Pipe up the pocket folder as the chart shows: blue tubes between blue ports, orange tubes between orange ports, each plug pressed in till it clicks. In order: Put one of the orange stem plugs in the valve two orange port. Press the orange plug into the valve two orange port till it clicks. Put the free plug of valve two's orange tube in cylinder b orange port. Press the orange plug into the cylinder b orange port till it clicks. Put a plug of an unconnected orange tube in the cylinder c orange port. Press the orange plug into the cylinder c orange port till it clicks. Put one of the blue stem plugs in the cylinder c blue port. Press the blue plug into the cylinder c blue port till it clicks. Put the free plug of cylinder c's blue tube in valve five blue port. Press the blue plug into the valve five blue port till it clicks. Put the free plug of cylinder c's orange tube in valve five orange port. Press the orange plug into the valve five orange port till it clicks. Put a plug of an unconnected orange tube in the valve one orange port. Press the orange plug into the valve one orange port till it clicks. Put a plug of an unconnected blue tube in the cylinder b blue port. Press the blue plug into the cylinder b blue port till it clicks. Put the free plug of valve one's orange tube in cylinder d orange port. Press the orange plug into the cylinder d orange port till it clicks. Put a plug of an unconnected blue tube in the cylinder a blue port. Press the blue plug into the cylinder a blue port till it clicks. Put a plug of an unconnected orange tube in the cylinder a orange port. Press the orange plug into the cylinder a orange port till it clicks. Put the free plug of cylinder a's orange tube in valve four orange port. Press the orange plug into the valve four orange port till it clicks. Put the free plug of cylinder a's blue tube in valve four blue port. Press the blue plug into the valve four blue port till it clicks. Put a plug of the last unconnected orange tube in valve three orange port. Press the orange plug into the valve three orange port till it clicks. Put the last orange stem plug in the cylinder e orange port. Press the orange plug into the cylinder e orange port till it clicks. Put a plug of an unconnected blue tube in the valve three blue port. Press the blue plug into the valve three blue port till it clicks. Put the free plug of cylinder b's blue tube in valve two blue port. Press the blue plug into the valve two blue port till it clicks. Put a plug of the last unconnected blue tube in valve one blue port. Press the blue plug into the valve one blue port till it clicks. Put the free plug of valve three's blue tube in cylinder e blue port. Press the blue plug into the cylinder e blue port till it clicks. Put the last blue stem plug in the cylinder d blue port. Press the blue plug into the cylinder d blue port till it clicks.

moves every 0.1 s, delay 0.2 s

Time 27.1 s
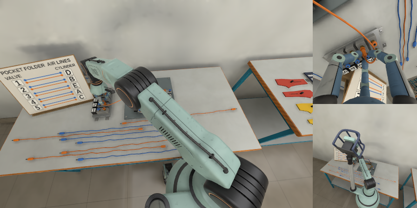C560 R417662354491599491423487438019t500484646i515509647m484510647e486573306 E495560

R500499501t500505500i495497500m505497500
Rt500505500i495497500m505497500
Rt500505500m505497500
Rt500505500i495497499m505496499
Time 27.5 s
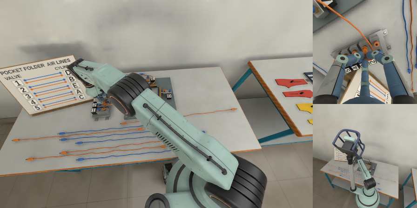C560 R416661354500600500422500437006t500490647i510506647m490507647e481575301 E495560

Rt500505500i494497499m506496499
Rt500506500i494497499m507496499
R501505500t500503499i493496499m503499499
R501510501t500509496i489494494m511494494
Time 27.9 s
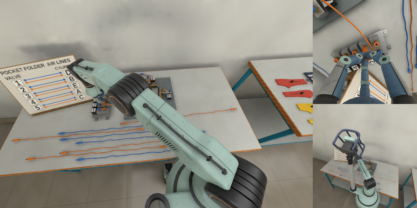C560 R416661354500600500422500437001t500494648i508504648m492505648e481575301 E495560

R501513501t500519488i477487483m524486483
R501514500t500528481i468481471m534480471
Rt500529479i466480467m536478467
R500509500i467480469m536478468
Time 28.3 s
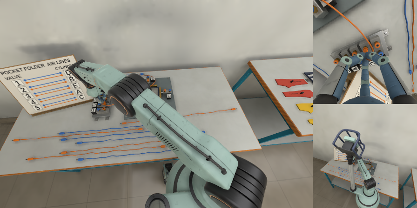C560 R416663354500600500422500437000t500495648i505504648m492505648e481575301 E495560

Rt500528480
hold
R500508500m535478469
R500503500t500517488i477485480m525484480
R500497500t500497496i498497493m504496493
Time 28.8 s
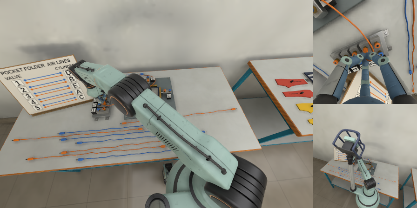C560 R416663354500600500422500437000t500496647i505505648m493506648e481576302 E495560

R500494500t500483499i514507498m488505498
R500489500t500480500i517509499m486508499
R500477500t500482502i517510501m485509501
R500472499t500492501i509505501m492505501
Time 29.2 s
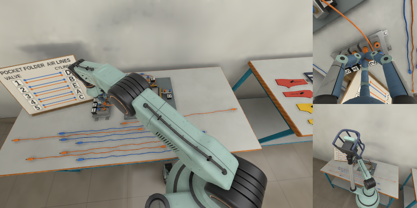C560 R417661354500600500422500437009t500487645i510506645m489506645e482575301 E495560

R500468500t500499500i503501501m498501501
R500469500i499499500
R500481500
hold
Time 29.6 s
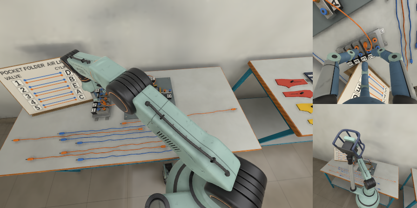C560 R417648354500600500422500437035t500475647i522513646m478513647e483569300 E495560

R500500500i499500500
hold
hold
B500502500
B500505500
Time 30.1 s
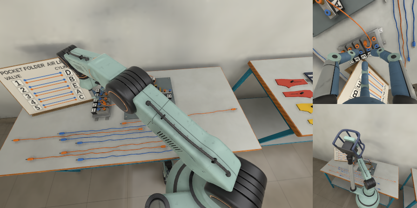C560 R416645354500600500422500437033t500476646i521512646m479512647e483567300 E495560

B500509500
B500512500
B500515500
B500519500
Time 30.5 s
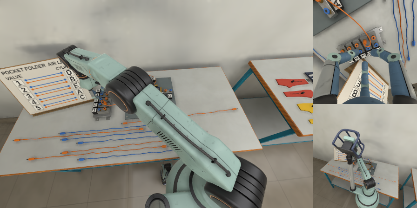C560 R416645354500600500422500437033t500476646i521512646m479512647e483567300 E495560

B500522500
B501524500
B501527499
B500530499
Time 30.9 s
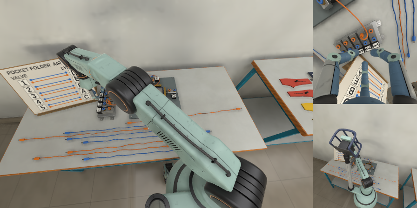C560 R416645354500600500422500437033t500476646i521512646m479512647e483567300 E495560

B500532500
B500534500
B500536500
B501537500
